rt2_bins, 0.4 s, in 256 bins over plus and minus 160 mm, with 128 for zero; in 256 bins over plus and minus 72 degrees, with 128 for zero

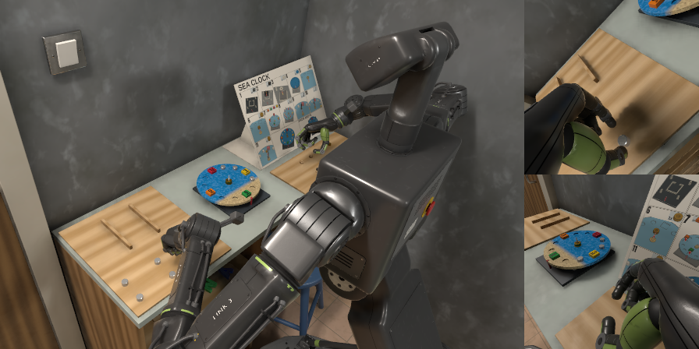R 374 -345 96, -20 61 -77, 91 40 9, 13, tips 17 27 107, 17 67 108, 6 43 74, -10 40 66, -21 39 60. L 369 201 41, 0 -1 -100, -96 26 -1, 15, tips 15 -26 124, 15 -68 125, 6 -43 74, -10 -40 66, -22 -39 60. Base. Camera -164 679 864, 45 -65 -61, -77 -63 9

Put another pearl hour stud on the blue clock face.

0 128 128 128 128 128 128 219 128 128 128 128 128 128 128 128 128 128 128 128 128 128 128 128 129 116 129 129 128 216 128 128 128 128 128 128 128 128 128 128 128 128 128 128 128 128 128 128
